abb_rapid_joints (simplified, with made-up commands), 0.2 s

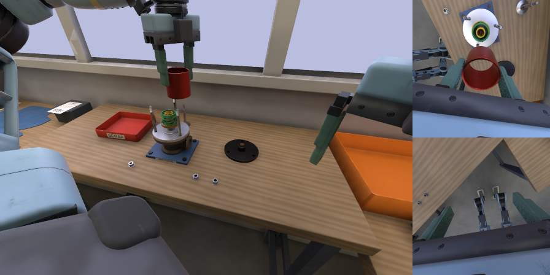R joints 153 9 -84 87 120 -101 82, 431 17 207, 0 0 -100, 0 -100 0, 110. L joints 15 125 41 95 125 -104 117, 437 401 244, 0 1 -100, 100 0 0, 59. Torso joints 321. Camera 202 62 358, 57 58 -58, 71 -70 0
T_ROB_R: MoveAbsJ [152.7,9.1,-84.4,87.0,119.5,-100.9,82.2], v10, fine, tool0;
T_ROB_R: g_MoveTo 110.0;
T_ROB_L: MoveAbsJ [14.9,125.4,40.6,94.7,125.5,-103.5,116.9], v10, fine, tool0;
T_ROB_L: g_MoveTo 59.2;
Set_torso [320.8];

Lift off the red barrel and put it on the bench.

T_ROB_L: MoveAbsJ [11.6,128.6,41.3,98.8,127.3,-97.0,121.9], v300, fine, tool0;
T_ROB_L: g_MoveTo 49.2;
